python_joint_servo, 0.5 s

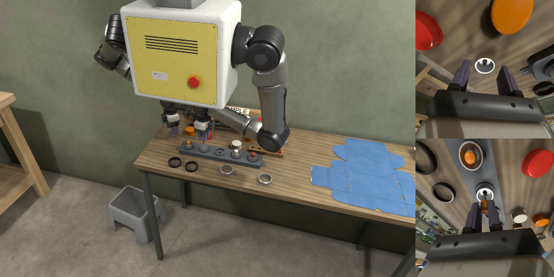R joints 12 13 -73 111 15 -101 -9, 212 23 100, 0 0 -100, 100 -9 0, 16. L joints 51 46 -114 109 40 -57 40, 293 223 46, 0 0 -100, -71 -71 0, 55. Torso joints 595. Base. Camera -797 -351 914, 75 26 -61, 32 -95 -1
right.servo_j([0.206, 0.233, -1.278, 1.931, 0.268, -1.756, -0.152])
right.gripper.move(0.016)
left.servo_j([0.893, 0.795, -1.982, 1.898, 0.694, -0.995, 0.698])
left.gripper.move(0.055)
torso.move(0.595)
base.move(0.000, 0.000, 0.000)

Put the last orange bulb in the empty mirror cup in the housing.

right.servo_j([0.199, 0.234, -1.284, 1.867, 0.257, -1.689, -0.165])
right.gripper.move(0.010)
left.servo_j([0.892, 0.795, -1.983, 1.898, 0.693, -0.995, 0.697])
